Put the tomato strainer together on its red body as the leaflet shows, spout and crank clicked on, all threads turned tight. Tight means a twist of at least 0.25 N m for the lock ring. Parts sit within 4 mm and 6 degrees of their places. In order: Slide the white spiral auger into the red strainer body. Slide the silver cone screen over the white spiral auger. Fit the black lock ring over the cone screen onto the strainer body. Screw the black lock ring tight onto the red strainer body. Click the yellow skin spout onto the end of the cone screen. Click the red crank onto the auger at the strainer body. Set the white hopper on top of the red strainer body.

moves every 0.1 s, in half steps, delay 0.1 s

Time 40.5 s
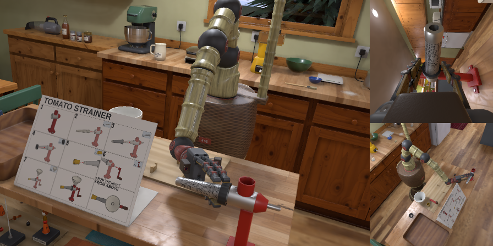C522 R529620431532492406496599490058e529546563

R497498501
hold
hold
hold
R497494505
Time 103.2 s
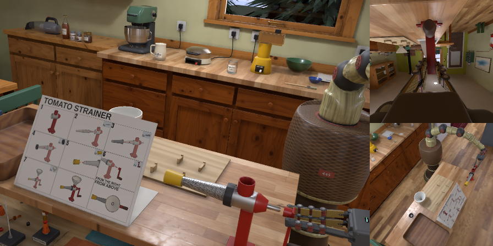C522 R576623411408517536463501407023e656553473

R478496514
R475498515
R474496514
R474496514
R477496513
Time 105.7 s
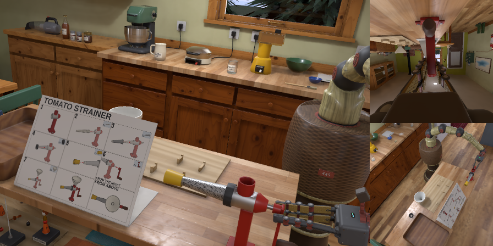C522 R570623413408518536464501407023e652550475

hold
hold
hold
hold
hold
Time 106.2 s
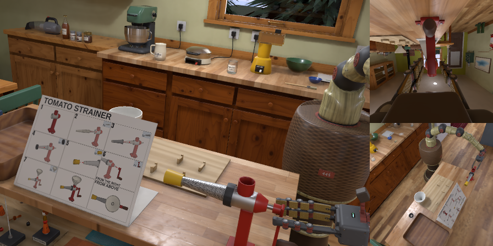C522 R571622413408517536464501407048e652550475

R511494498
R526490494
R551478489493500500500
R566462492484502499480
R564438505470506499500
R547422527455510498500
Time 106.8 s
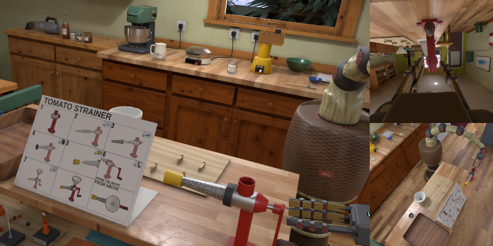C522 R580619411408519535464496407048e658546475

R514408553441514498500
R489406577435516497500
R465418597433520495500
R451438607433524495500
R441464612436526495500
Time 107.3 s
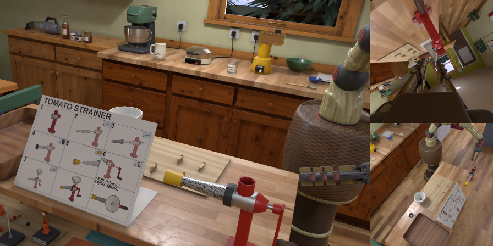C522 R583598425412537530454453424028e659513491

R432484614436528495500
R428500616437530493500
R427506615438532492500
R427514615441534491500
R426518612441536491500
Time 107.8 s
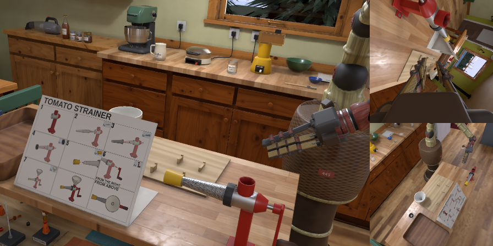C522 R566595453421557523438426474028e651492517

R425522611442538489500
R426522609445540489500
R426524609447542488500
R427526610449542487500
R426524609450544485500
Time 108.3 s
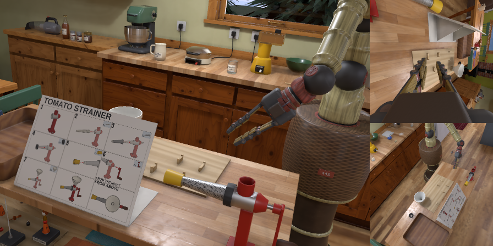C522 R547602482434574515434434535028e643485538

R427524610451546483500
R428524609452548485500
R428524609455550484500
R428526609457550481500
R431524605460548480500
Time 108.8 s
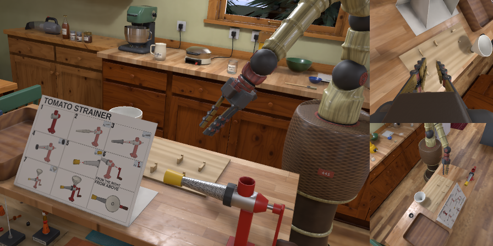C522 R529608507448585505449465578028e631483552

R436522597466544482500
R445516584474536485500
R464508560484524492500
R481504535493512495500
R494498515498504499500
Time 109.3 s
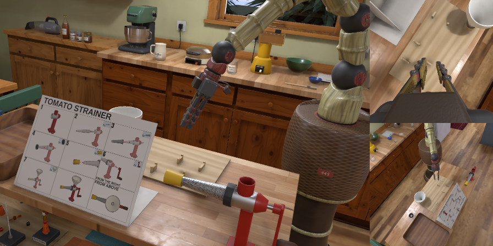C522 R511615533463593494482499598028e616485561

hold
hold
hold
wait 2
R506496499
R508496498
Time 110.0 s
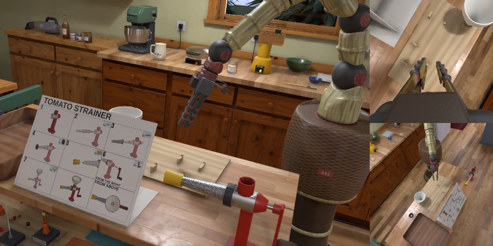C522 R510615535464593494484500599028e615486562

hold
hold
hold
B500499500
B500494500
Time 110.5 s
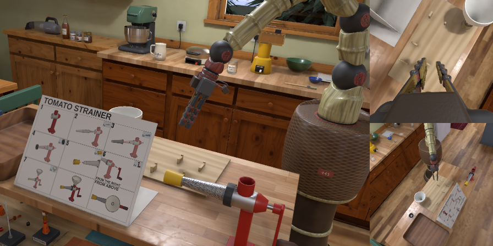C522 R511615534464593494484499599028e616485562

B499485500
B499474500
B499463500
B499455500
B498449499
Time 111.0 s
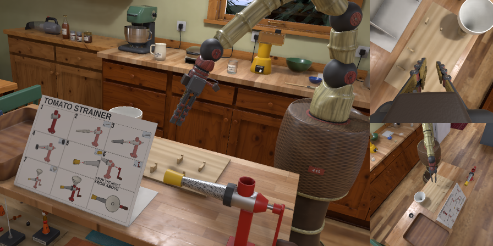C522 R500615539463593495484499599028e606485566

B498446499
B498444499
B498445500
B498448500
B498453500
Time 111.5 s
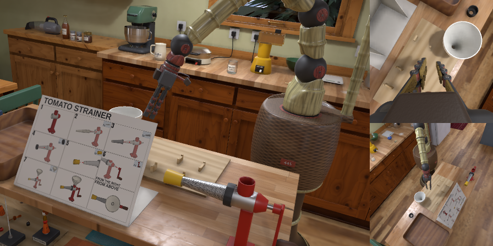C522 R474615551464593494484500599028e581485577

B498460499
B498470500
B499480500
hold
hold
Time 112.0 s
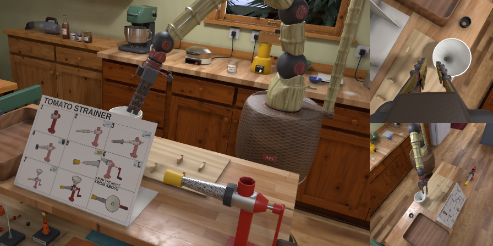C522 R459615558464593494484500599028e565485585

hold
hold
hold
R495506504
R492514504
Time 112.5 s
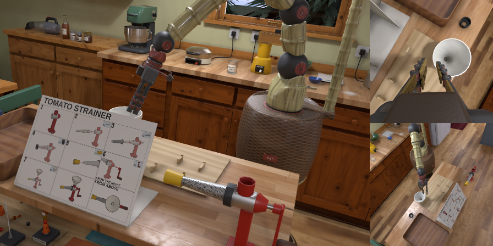C522 R459615558464593494484500599028e564485585

R487528505
R479540505
R478546504497500501500
R481540504497500501472
R491526503
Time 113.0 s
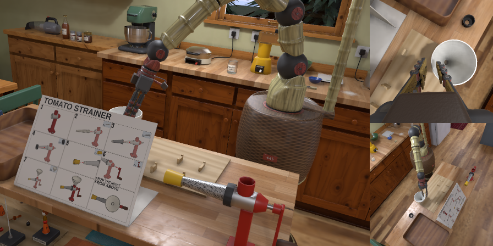C522 R455624558464593494484500599028e557491584

R497510501
R502500501
hold
hold
hold
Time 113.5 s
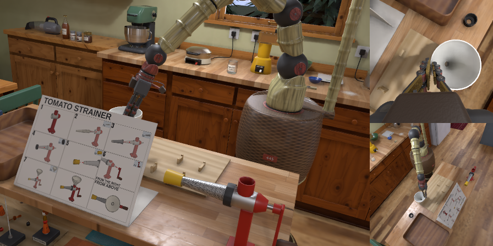C522 R453628559464593493484501599005e555494584

hold
hold
R502490501
R502478501
R503454499
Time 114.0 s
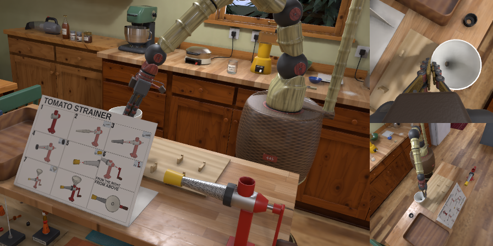C522 R453628559464593493484501599003e555494584

R506430499502498501500
R513402492503492499500
R521386480501488498500
R530378463501484498500
R544388446501482498500
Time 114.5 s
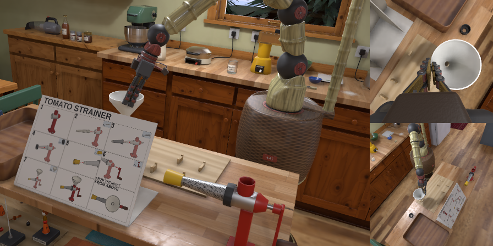C522 R454609557464593493480500598003e563485585

R560402427502480497500
R569416414502478497500
R577432405502478497500
R582446401499478497500
R585456396499478497500
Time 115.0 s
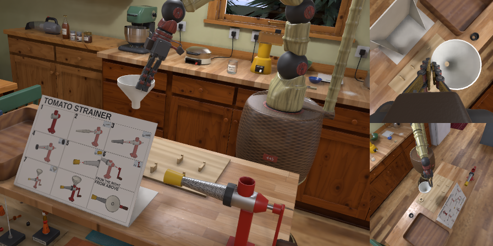C522 R471585535468594488461498592003e579474583

R586464394499478497500
R588470393501478498500
R587474390498478499500
R589476391498478499500
R589478391498478499500
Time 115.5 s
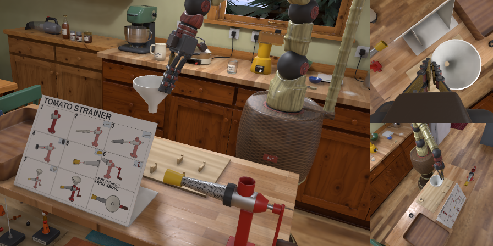C522 R492577508471594483445498583003e590470578

R589478391500478500500
R590478389498478499500
R590480389498478499500
R589482391497478501500
R589484391497478501500
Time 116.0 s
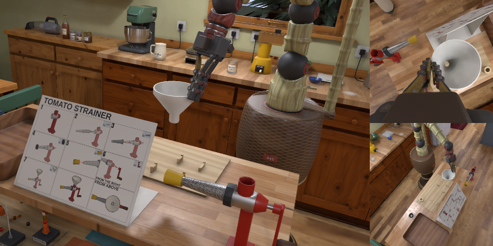C522 R512573482474594478431498573003e596470571

R589484391497478501500
R589488391499478502500
R589492391499478502500
R587494390497478501500
R587496390497478501500
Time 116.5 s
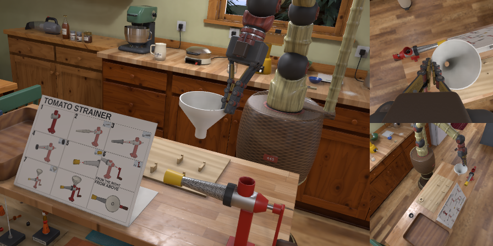C522 R537570451478594473418497557003e599472560

R588500393496478502500
R586504394496478502500
R578506403497482501500
R566506417497486501500
R547506442497492501500
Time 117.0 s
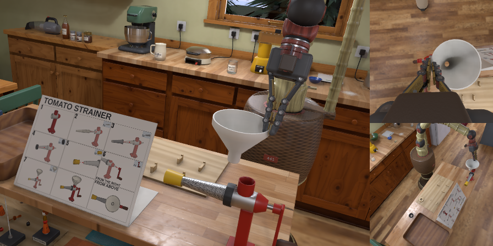C522 R558572424482593469409496542003e603479545

R529502464497494501500
R513498487
hold
R498496503
hold
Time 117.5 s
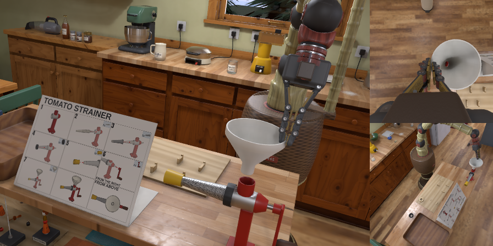C522 R564573417482593467408496538003e605482539

hold
R499500502498500499500
R499504502
R499510502498500496500
R499514502498500496500
